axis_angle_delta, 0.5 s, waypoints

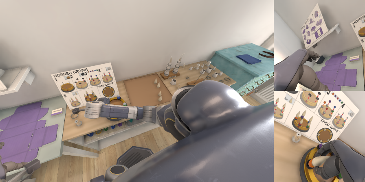R 474 -42 111, 1 -1 -100, 89 -46 1, 18, tips 10 29 124, 24 63 125, 6 61 125, -10 43 56, -22 42 51. L 400 329 264, 54 17 -83, -79 -24 -56, 96, tips 15 12 123, 21 -106 124, 4 -106 125, -13 -107 122, -28 -104 102. Base. Head -37 52. Camera 93 -45 696, 50 -37 -78, -60 -80 0

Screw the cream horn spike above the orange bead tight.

right position: 0.0 0.3 -0.1; rotation: 0.46 0.63 -0.63 0.7; gripper: 2.5; thumb: 0.0 -0.4 0.0; index: 0.0 0.4 0.0; middle: 0.0 0.4 0.0; ring: 0.0 0.0 0.0; little: 0.0 0.0 0.0
left position: 0.0 0.0 0.0
base: 0.0 0.0 0.0
